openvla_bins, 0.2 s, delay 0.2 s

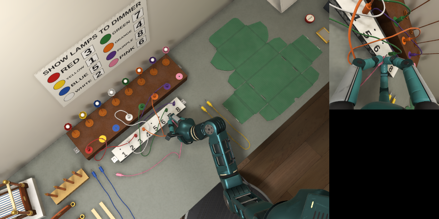R 31 42 1431, -51 -36 78, 44 -89 -13, 6, tips 0 -13 152, 6 3 149, -12 7 152. Base. Camera 2211, 0 -30 -96

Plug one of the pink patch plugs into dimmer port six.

128 129 131 128 128 128 0 128 128 128 128 128 128 129 128 128 128 128 128
